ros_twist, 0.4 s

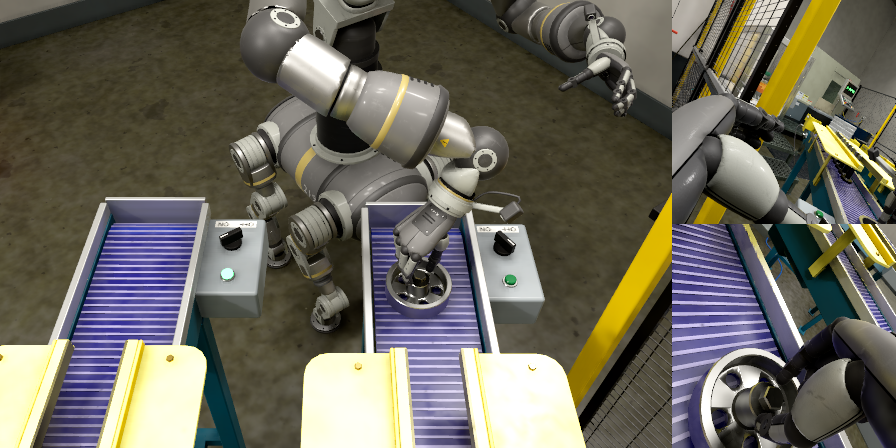R 657 -302 49, 0 0 -100, 5 -100 0, 17, tips 12 19 105, 12 60 106, 5 36 61, -8 34 53, -18 33 49. L 583 106 163, 11 -98 -19, -96 -6 -28, 81, tips 13 10 103, 18 -89 104, 3 -89 105, -11 -90 102, -24 -88 86. Camera 1050 -711 770, -56 37 -74, 55 83 0

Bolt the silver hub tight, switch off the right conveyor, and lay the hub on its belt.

right_twist: {linear: {x: 0.002, y: 0.001, z: 0.000}, angular: {x: 0.00, y: 0.01, z: 1.93}}
right_gripper: {position: 0.016}
right_thumb: {thumb_x: 0.000, thumb_y: 0.000, thumb_z: 0.000}
right_index: {index_x: 0.000, index_y: 0.000, index_z: 0.000}
right_middle: {middle_x: 0.000, middle_y: -0.001, middle_z: 0.006}
right_ring: {ring_x: 0.000, ring_y: -0.001, ring_z: 0.002}
right_little: {little_x: 0.000, little_y: 0.000, little_z: 0.000}
left_twist: {linear: {x: 0.000, y: 0.000, z: 0.000}, angular: {x: 0.00, y: 0.00, z: 0.00}}
left_gripper: {position: 0.081}
left_thumb: {thumb_x: 0.000, thumb_y: 0.000, thumb_z: 0.000}
left_index: {index_x: 0.000, index_y: 0.000, index_z: 0.000}
left_middle: {middle_x: 0.000, middle_y: 0.000, middle_z: 0.000}
left_ring: {ring_x: 0.000, ring_y: 0.000, ring_z: 0.000}
left_little: {little_x: 0.000, little_y: 0.000, little_z: 0.000}
